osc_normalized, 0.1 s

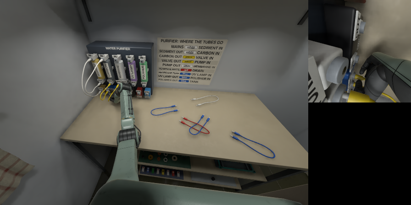R 474 -761 63, 89 -45 -10, -8 6 -99, 10, tips 22 35 129, 24 77 130, 8 52 87, -13 49 75. Base. Head -84 43. Camera 38 -82 626, 7 -73 -68, -100 -10 0

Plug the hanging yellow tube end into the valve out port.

[0.000, 0.000, 0.000, 0.000, 0.000, 0.000, 0.68, -0.003, 0.006, -0.001, 0.000, 0.000, 0.000, 0.000, 0.000, 0.000, 0.000, 0.001, 0.007, 0.000, 0.000, 0.000, 0.000, 0.000]
